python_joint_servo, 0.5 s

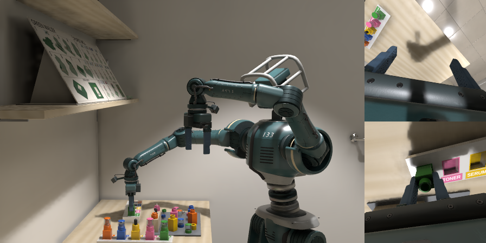R joints 89 64 -114 68 -81 67 29, 477 -508 925, -1 -1 -100, -43 -90 1, 30. L joints 131 23 -112 76 127 -97 47, 488 130 1289, 0 0 -100, 0 100 0, 110. Torso joints 488. Base. Camera 1217 1366 1485, -48 -88 -7, -88 48 0
right.servo_j([1.546, 1.115, -1.990, 1.194, -1.420, 1.168, 0.498])
right.gripper.move(0.030)
left.servo_j([2.294, 0.409, -1.956, 1.319, 2.216, -1.685, 0.818])
left.gripper.move(0.110)
torso.move(0.488)
base.move(0.000, 0.000, 0.000)

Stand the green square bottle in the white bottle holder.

right.servo_j([1.521, 1.103, -1.989, 1.177, -1.414, 1.147, 0.491])
right.gripper.move(0.026)
left.servo_j([2.293, 0.407, -1.956, 1.317, 2.216, -1.686, 0.817])
